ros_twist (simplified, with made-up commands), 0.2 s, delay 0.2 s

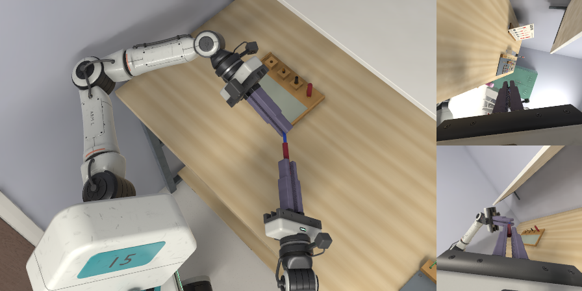R 441 183 253, 25 97 0, 68 -18 -71, 12. L 467 276 252, 41 -85 -34, 48 -11 87, 6. Camera 229 -317 1404, 6 46 -89, 96 -28 -8

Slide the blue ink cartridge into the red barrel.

right_twist: {linear: {x: 0.000, y: 0.000, z: 0.000}, angular: {x: 0.00, y: 0.00, z: 0.00}}
right_gripper: {position: 0.000}
left_twist: {linear: {x: -0.001, y: -0.003, z: 0.000}, angular: {x: 0.00, y: 0.00, z: 0.00}}
left_gripper: {position: 0.000}
